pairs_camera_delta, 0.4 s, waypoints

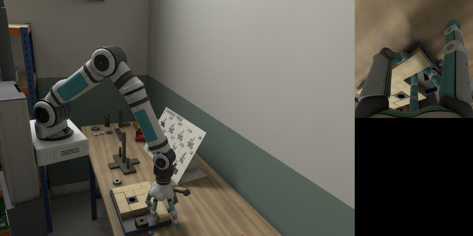R -67 384 1102, -8 93 37, -91 8 -40, 41, tips 0 -31 146, 96 -31 142, 16 22 146, -16 23 145, -90 -31 144. Base. Camera 797, 7 -93 -35

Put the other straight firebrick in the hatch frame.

position x=+1 y=+7 z=+3 rotation rx=-0.3 ry=-0.4 rz=-0.4 grip=-14 thumb thumb_x=+0 thumb_y=+22 thumb_z=-11 index index_x=+0 index_y=+0 index_z=+0 middle middle_x=-7 middle_y=-17 middle_z=-8 ring ring_x=+2 ring_y=-19 ring_z=-8 little little_x=+2 little_y=+2 little_z=+1 | base forward=+0 left=+0 turn_left=+0.0
